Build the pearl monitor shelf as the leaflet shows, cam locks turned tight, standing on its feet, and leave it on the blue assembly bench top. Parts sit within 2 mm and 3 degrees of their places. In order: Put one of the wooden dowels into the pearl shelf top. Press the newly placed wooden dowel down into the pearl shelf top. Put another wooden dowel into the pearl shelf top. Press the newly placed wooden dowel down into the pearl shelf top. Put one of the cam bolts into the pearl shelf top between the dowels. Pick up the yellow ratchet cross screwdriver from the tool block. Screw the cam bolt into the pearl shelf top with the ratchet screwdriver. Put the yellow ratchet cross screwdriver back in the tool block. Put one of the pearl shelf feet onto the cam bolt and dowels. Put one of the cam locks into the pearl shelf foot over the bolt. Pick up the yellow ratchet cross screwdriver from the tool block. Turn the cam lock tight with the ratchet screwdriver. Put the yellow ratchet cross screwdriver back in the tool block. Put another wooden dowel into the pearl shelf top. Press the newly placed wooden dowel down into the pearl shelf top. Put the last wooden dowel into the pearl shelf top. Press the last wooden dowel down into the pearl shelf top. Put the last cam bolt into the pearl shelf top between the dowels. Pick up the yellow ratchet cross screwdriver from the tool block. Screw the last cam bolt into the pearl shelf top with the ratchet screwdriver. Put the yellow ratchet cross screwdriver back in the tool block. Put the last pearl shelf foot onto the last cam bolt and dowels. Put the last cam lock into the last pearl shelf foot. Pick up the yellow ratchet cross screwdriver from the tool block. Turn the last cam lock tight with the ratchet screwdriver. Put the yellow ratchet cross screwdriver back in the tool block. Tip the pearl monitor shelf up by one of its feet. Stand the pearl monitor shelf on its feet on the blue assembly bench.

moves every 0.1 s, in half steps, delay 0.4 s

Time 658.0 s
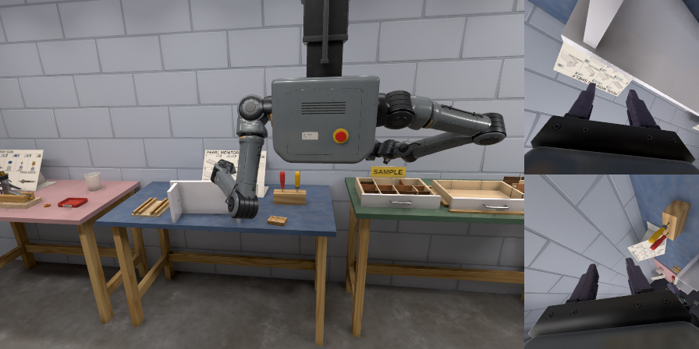C518 R613592623454518587457581460050e694550513 L448623637491547588407527476056e477610505

L458504494468442484500
L462504484471442486500
L471502479474444489500
L480502477478450490500
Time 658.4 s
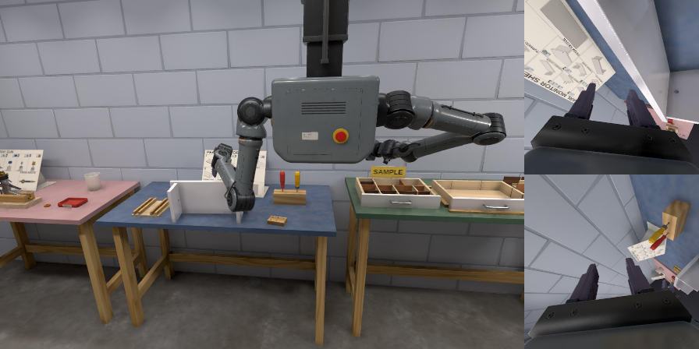C518 R613592623454518587457581460050e694550513 L436624645472572563428527437056e474614529

L487500479483460493500
L493500485488472495500
L497500490493484498500
L498500494498494499500
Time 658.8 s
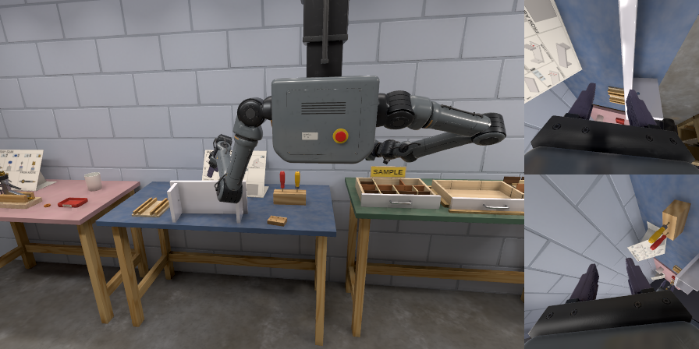C518 R613592623454518587457581460050e694550513 L428624642460587530465516408056e461609542

hold
hold
L501500502500500500500
L498508501
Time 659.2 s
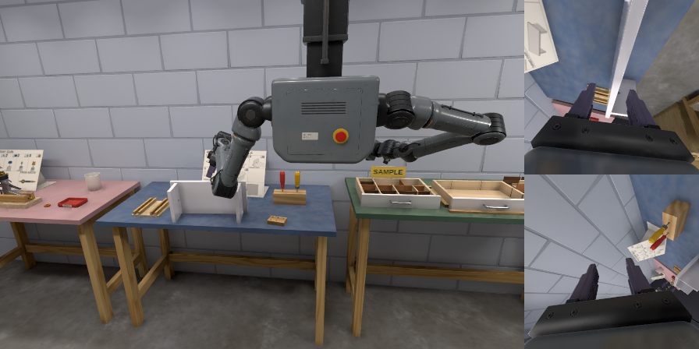C518 R613592623454518587457581460050e694550513 L426624639459590513488508401056e457607547

L489524497500498500500
L478542496500496500500
L471560500
L468568503
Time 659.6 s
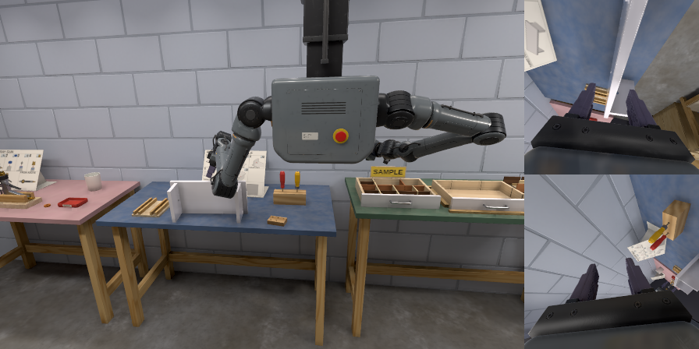C518 R613592623454518587457581460050e694550513 L426624639459590512488508401056e457607548

L472564504
L476552505500500500500
L483536505
L490520503
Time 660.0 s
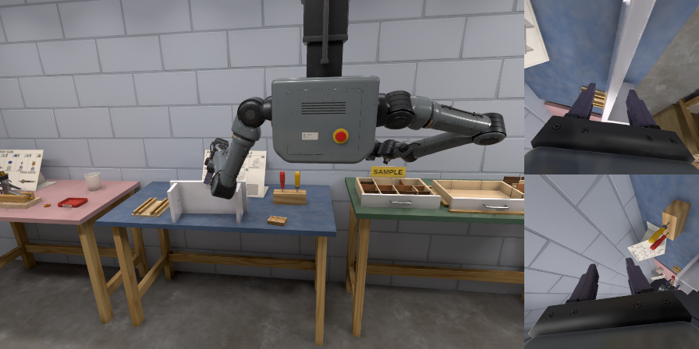C518 R613592623454518587457581460050e694550513 L421635639459590511490508401056e456607545

L496508501
hold
hold
L500498500500500500460
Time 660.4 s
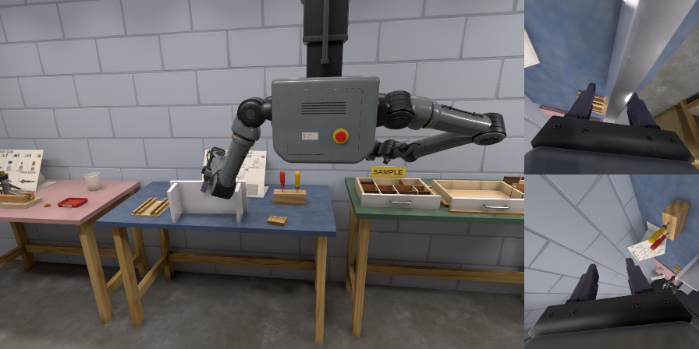C518 R613592623454518587457581460050e694550513 L416645640459590511491508401056e455606545

L500500500500500500460
L500500500500500500460
hold
L500500500500500500460
L500500500500500500461
hold
